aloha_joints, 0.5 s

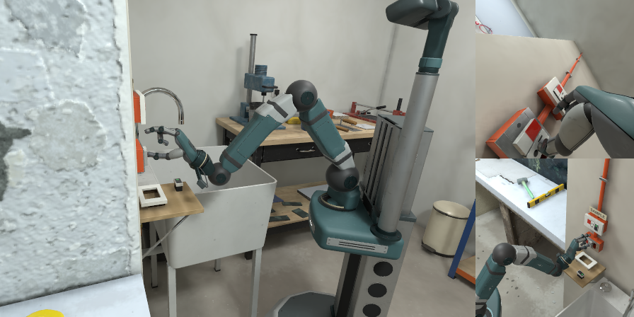R joints -22 29 113 -88 -3, 660 258 185, 94 35 -2, 0 4 100, 36, tips 13 11 124, 15 81 125, 7 43 74. Torso joints 492. Base. Camera 290 1027 437, 14 -93 -33, -98 -16 6
[-0.386, 0.513, 1.965, -1.534, -0.046, 0.38, 0.013, 0.011, 0.124, 0.015, 0.081, 0.125, 0.007, 0.043, 0.074, 0.492, 0.000, 0.000, 0.000]

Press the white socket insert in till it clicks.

[-0.389, 0.561, 1.895, -1.519, -0.046, 0.35, 0.017, 0.014, 0.124, 0.015, 0.081, 0.125, 0.007, 0.043, 0.074, 0.492, 0.000, 0.000, 0.000]
